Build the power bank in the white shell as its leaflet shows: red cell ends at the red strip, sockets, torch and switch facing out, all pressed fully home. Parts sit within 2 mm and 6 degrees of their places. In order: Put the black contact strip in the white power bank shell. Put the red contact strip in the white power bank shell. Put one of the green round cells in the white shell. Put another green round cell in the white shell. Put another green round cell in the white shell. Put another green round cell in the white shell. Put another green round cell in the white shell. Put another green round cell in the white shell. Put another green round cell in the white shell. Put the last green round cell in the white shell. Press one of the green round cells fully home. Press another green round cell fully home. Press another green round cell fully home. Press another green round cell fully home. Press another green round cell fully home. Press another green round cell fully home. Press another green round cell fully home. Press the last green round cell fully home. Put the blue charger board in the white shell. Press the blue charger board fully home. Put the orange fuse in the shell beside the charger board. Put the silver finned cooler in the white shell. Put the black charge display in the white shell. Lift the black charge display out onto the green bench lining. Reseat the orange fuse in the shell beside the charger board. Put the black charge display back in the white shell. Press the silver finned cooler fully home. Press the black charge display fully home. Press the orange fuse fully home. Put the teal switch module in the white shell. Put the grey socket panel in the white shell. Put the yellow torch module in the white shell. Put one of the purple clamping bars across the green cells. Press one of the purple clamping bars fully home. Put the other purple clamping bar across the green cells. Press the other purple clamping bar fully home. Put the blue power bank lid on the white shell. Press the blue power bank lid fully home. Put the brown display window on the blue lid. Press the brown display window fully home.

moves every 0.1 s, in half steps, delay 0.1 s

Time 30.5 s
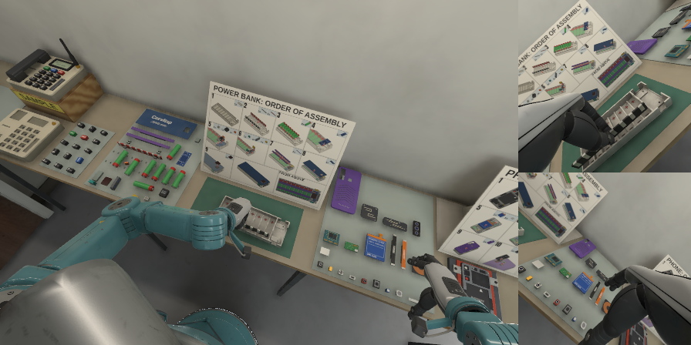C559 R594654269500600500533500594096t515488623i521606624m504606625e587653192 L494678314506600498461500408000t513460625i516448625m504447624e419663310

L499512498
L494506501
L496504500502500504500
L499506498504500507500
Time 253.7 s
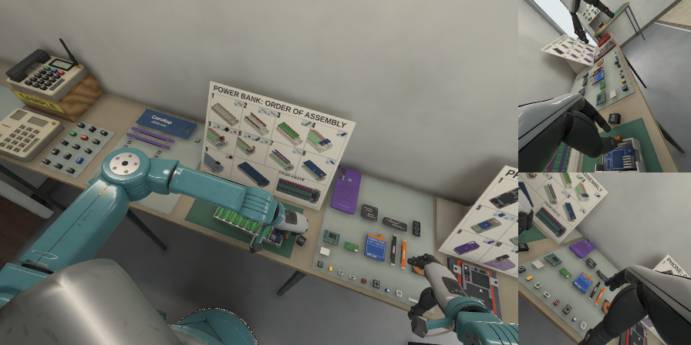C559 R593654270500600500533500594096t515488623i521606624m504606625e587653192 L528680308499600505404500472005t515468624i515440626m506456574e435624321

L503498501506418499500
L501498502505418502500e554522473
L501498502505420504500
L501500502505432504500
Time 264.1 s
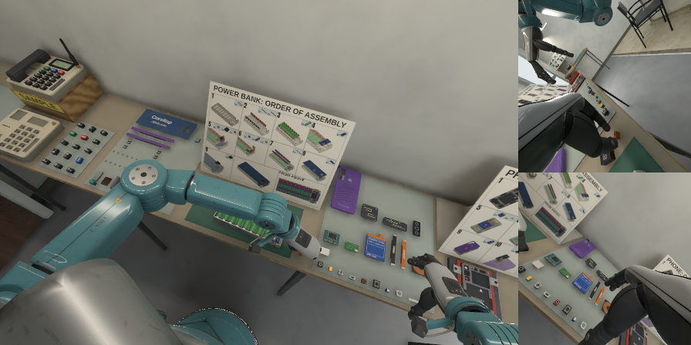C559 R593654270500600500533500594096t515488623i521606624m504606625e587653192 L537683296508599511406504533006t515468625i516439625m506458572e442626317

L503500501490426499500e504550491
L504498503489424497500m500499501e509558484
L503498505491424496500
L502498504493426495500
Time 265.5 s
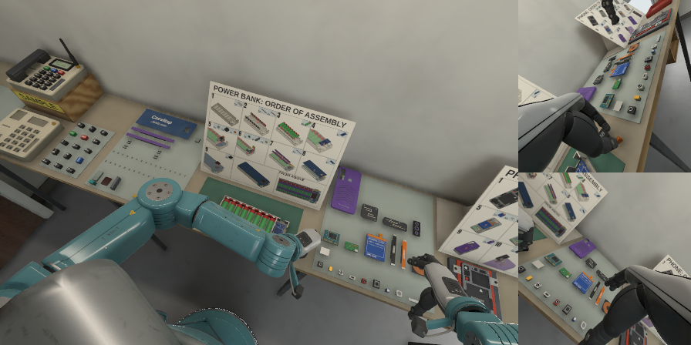C559 R593654270500600500533500594096t515488623i521606624m504606625e587653192 L538682297505600504421506439006t515468625i515438625m506457574e449638311

L497512490
L497516490498498501500
L500516496
L502512499
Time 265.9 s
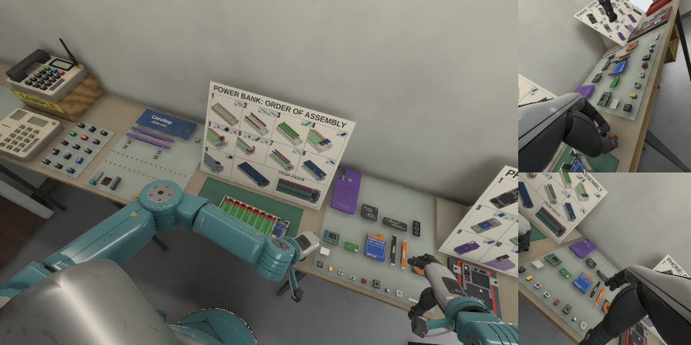C559 R593654270500600500533500594096t515488623i521606624m504606625e587653192 L538685295504600503422505438006t515468625i515438625m506457574e449640310

L500508500
hold
L500502500
hold
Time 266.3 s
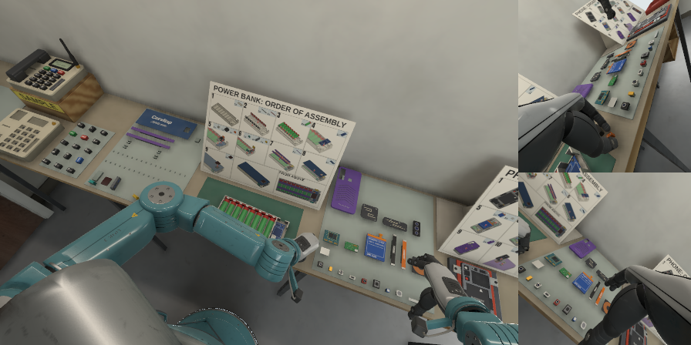C559 R593654270500600500533500594096t515488623i521606624m504606625e587653192 L538686295504600503422505438006t515468625i515438625m506457574e449641310

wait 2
Lt500494499i501504500
hold
Lt500494500i501504500
Li500504500
Lt500497500i500504500
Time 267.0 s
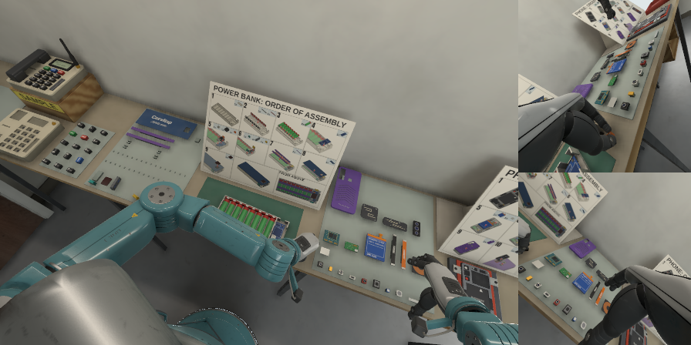C559 R593654270500600500533500594096t515488623i521606624m504606625e587653192 L538686295504600503422505438000t515463624i516442625m506457574e449641310

hold
Lt500496499i500503499
Lt500493498i501506498m500500497
hold
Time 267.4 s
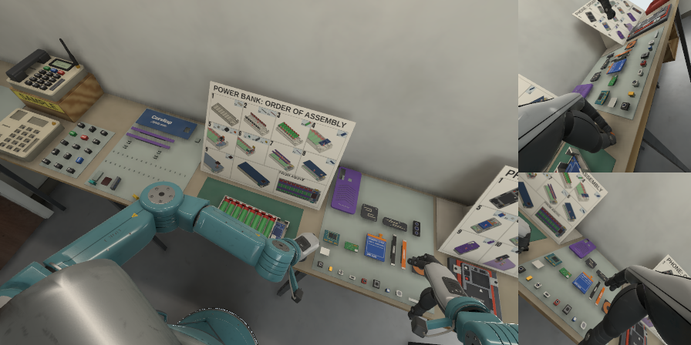C559 R593654270500600500533500594096t515488623i521606624m504606625e587653192 L538686295504600503422505438000t515462625i516444626m506457574e449641310

Lt500492498i501507498m500500497
Lt501493498m500500497
Lm500500497
Lm500500497
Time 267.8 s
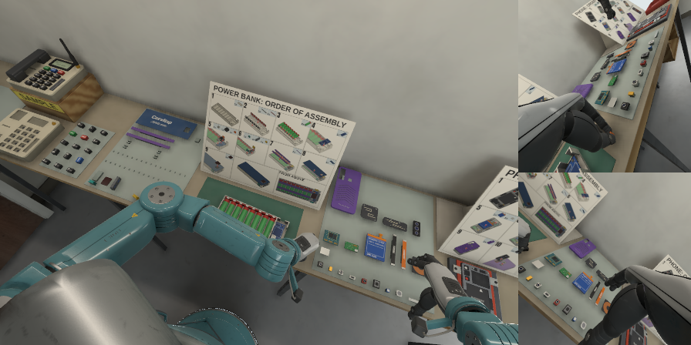C559 R593654269500600500533500594096t515488623i521606624m504606625e587653192 L538686295504600503422505438000t515461625i516444626m506456570e449641310

L500496500
L500490500m500500497
L498478501
L498470501502498499500e501482506
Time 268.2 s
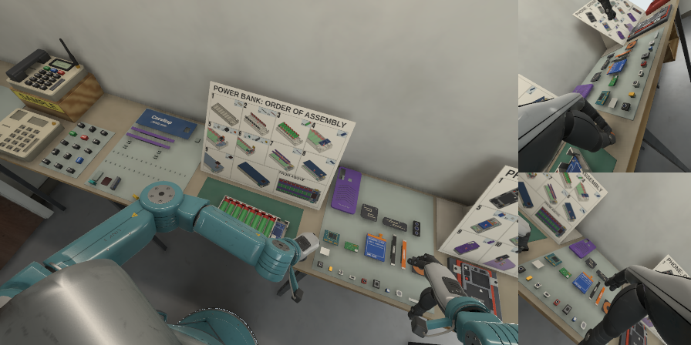C559 R593654270500600500533500594096t515488623i521606624m504606625e587653192 L538684295504600503422505438000t515461625i516444626m507456566e449640310

L493470508503494496500m500499498e498480508
L485478518505486493500
L475488530508478489500
L469496535511470487500
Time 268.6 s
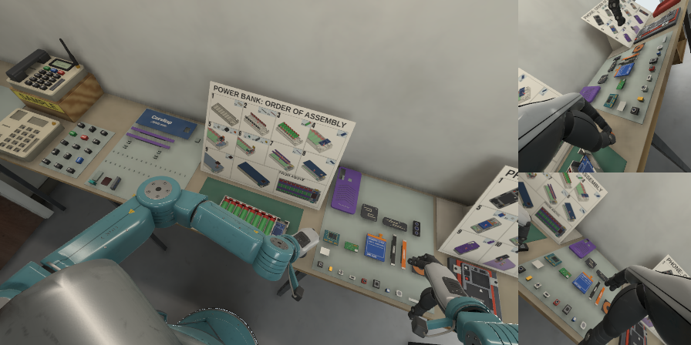C559 R593654269500600500533500594096t515488623i521606624m504606625e587653192 L535679299509599508429512431000t515461625i516444626m507455564e447637312

L467496539514468488500
L467496539514468488500
L467498539517468489500
L468498538518466490500e495504503
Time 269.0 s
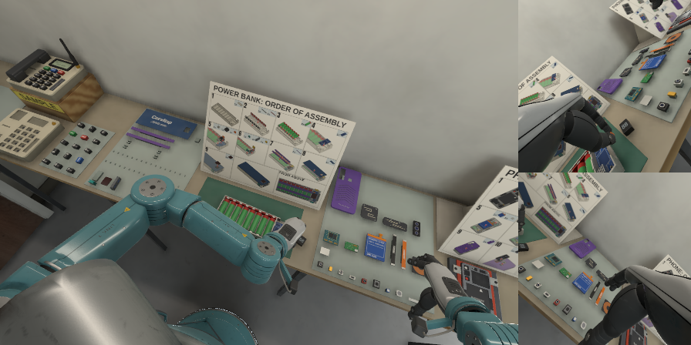C559 R593654269500600500533500594096t515488623i521606624m504606625e587653192 L528678307515597519446524419000t515461625i516444626m507455564e443640314

L470500537516468491500e498502501
L474502532514474492500e496512497
L480504522511482494500e497522495
L491502512506490499500e499522494
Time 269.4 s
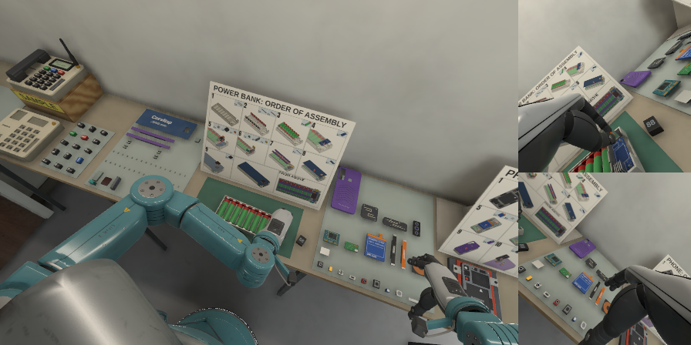C559 R593654270500600500533500594096t515488623i521606624m504606625e587653192 L522678315516593532466536413000t515461625i516444626m507455564e442642313

Le499514494
hold
hold
hold
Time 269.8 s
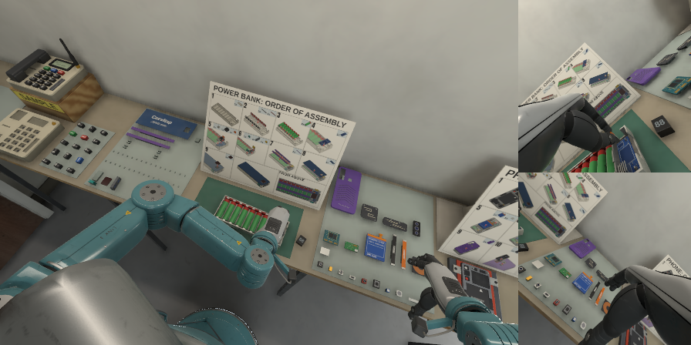C559 R593654269500600500533500594096t515488623i521606624m504606625e587653192 L522678316515593535468538413000t515461625i516444626m507455564e442644312

hold
hold
L499508498
L499516498502500499500
L499518498504500498500
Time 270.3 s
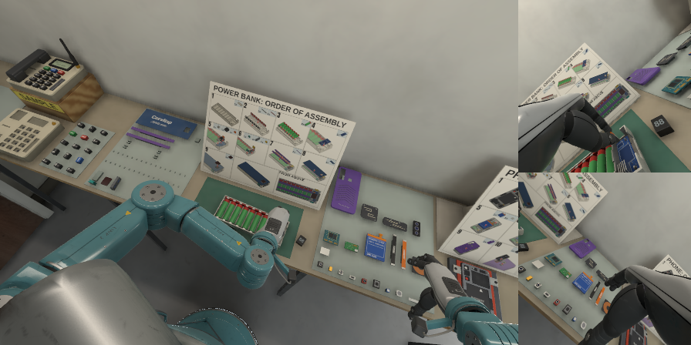C559 R593654269500600500533500594096t515488623i521606624m504606625e587653192 L522679316515593535468538413000t515461625i516444626m507455564e442645312

L499516498e496520493
L500512500e496524493
L500508500e496520493
L500506500
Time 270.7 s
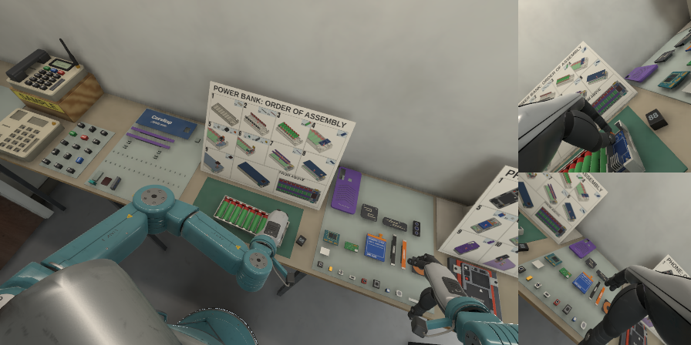C559 R593654269500600500533500594096t515488623i521606624m504606625e587653192 L522683315515592536469539413000t515461625i516444626m507455564e441649311

L500504500
L500504500
hold
L500502500
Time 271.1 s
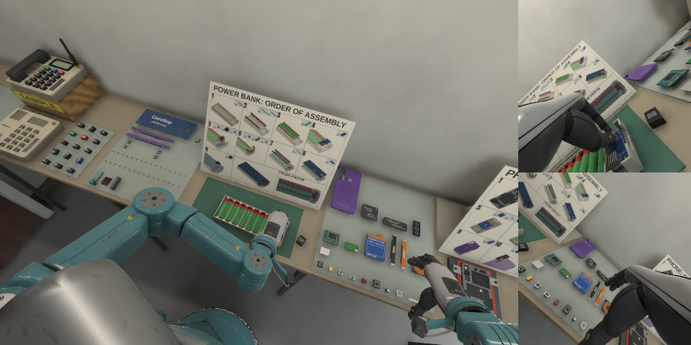C559 R593654269500600500533500594096t515488623i521606624m504606625e587653192 L522683315515592536469539413000t515461625i516444626m507455564e441650310

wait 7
Lt500495498i501505498
Lt500498499i500502499
Lt500501500i500499500
Lt500501500i500499500
